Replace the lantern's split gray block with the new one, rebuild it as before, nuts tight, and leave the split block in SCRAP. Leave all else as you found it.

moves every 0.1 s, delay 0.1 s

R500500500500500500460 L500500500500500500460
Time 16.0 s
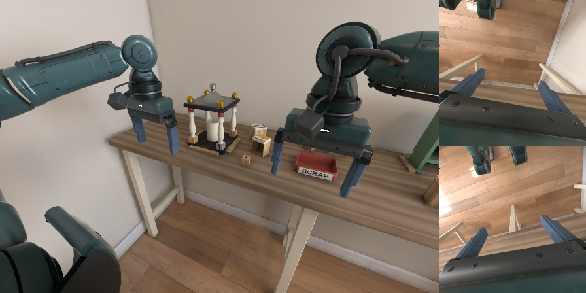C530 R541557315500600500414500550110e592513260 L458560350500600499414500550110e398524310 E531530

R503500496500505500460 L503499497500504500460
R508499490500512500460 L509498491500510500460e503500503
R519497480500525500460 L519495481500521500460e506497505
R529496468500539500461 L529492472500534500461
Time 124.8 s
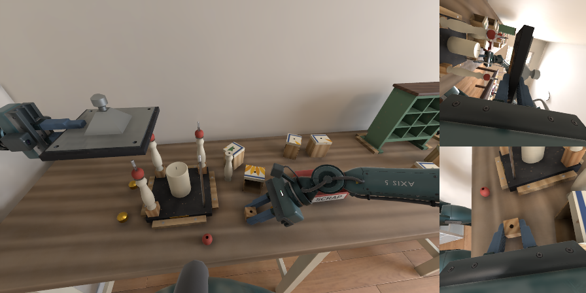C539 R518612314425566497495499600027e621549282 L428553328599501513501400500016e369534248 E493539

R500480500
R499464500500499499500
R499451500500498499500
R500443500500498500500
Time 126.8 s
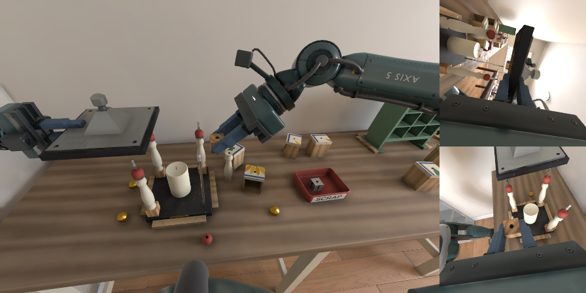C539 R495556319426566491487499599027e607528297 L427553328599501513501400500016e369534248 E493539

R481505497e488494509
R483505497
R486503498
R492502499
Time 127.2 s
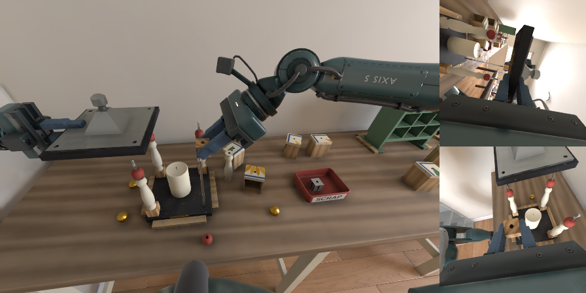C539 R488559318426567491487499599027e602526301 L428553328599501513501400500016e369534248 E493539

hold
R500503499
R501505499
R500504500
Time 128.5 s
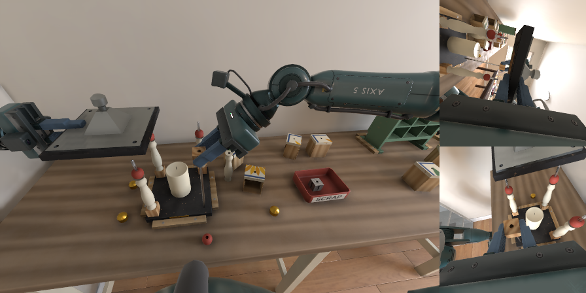C539 R487564318426566491487499599027e600528303 L428553328599501513501400500016e369534248 E493539

hold
R500506500
R500514500
R500522500
R500527500
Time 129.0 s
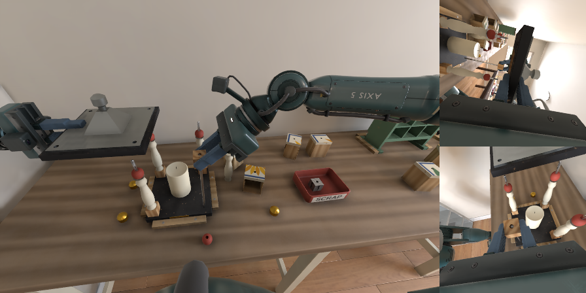C539 R487566318426567491487499599027e600529303 L428553328599501513501400500016e369534248 E493539

R500530500
R500530500e500511502
R500530500e499508502
R500530500
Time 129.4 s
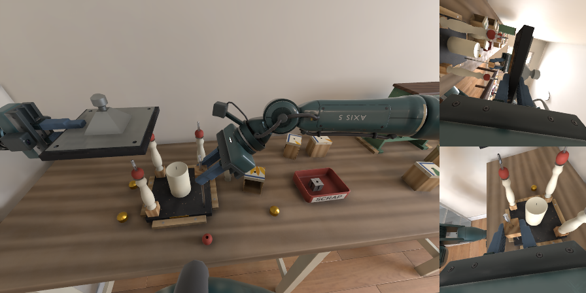C539 R487579318426566491487499599027e600534304 L428553328599501513501400500016e369534248 E493539

R500530500
R500529500
R500529500
R501530500
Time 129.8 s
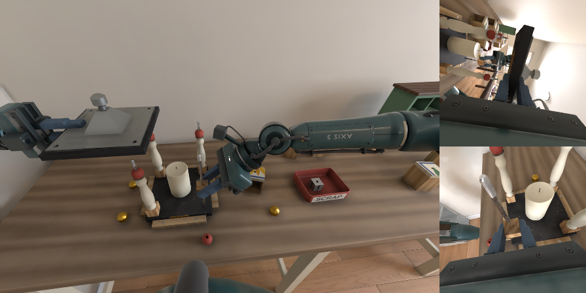C539 R486590318426566491487499599027e599539305 L428553328599501513501400500016e369534248 E493539

R501528500
R500524500
R500520499
R500514500
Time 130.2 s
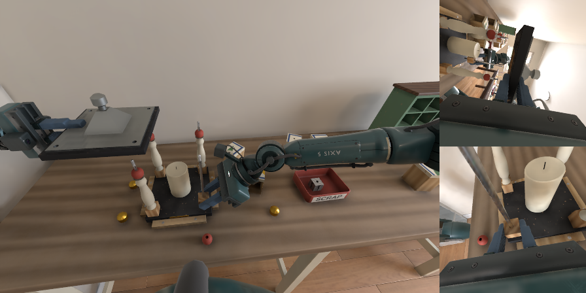C539 R487603318426566491487499599027e597546306 L428553328599501513501400500016e369534248 E493539

R500507500
R500502500
hold
hold
R500501500500500500513
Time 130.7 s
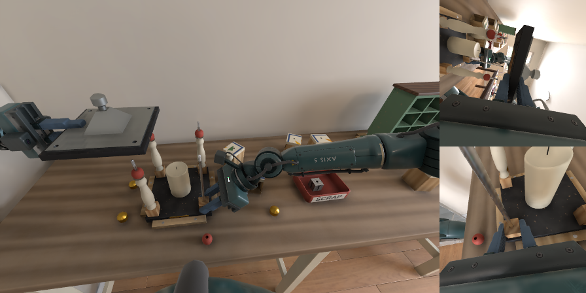C539 R487608318426566491487499599027e597548306 L427553328599501513501400500016e369534248 E493539

R501499501
R502496501
R504491501
R508485501
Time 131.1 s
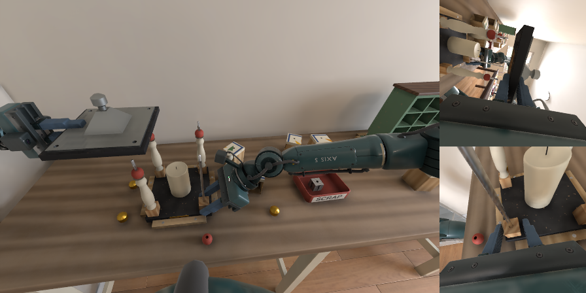C539 R487607318426566491487499599040e598548305 L428553328599501513501400500016e369534248 E493539

R510478501502498499500
R508471500507486495500
R505466499513473490500e489478508 Le500500500
R505467501516467488500e481474512
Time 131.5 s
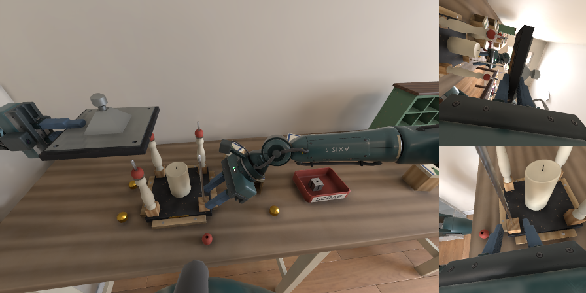C539 R490598319428569488479495598040e600544304 L427553328599501513501400500016e369534248 E493539

R507470504517466488500
R509476510517466488500
R510480515517466488500
R512485522517466488500
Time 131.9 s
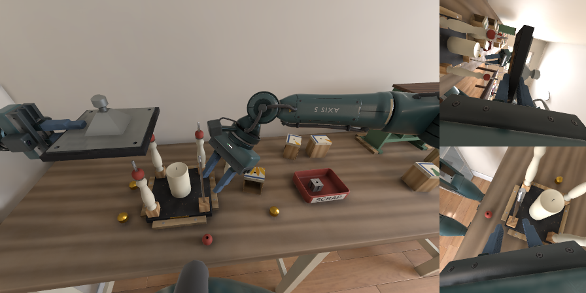C539 R493586321451584477433481572040e591534309 L428553328599501513501400500016e369534248 E493539

R514490527517466488500
R516496532517466487500e476485506
R517499537517466487500e476486505
R517500537516468488500e482490503
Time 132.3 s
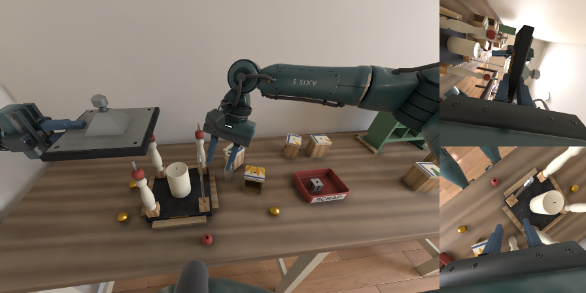C539 R499581332479596483405483525040e580527312 L428553328599501513501400500016e369534248 E493539

R515501534515472490500e487493502
R511501525511479493500
R507500515507487495500
R503500508503494498500
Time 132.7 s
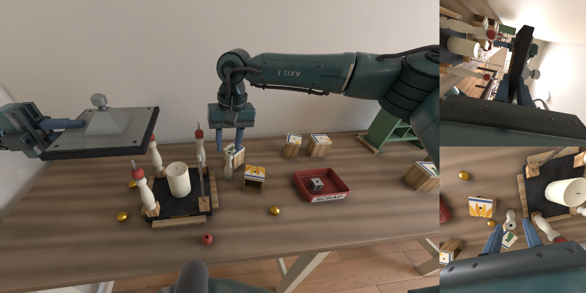C539 R505580345496600497401496485040e574524313 L428553328599501513501400500016e369534248 E493539

R500500503501498500500
hold
R500500499
R500501499500500500496
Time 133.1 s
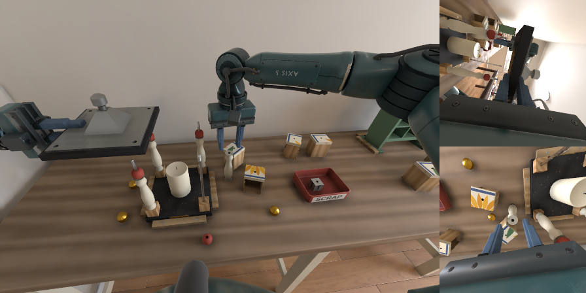C539 R506581348499600501403500476040e574524314 L428553328599501513501400500016e369534248 E493539

R500506499
R500512499
R500518499
R500522498
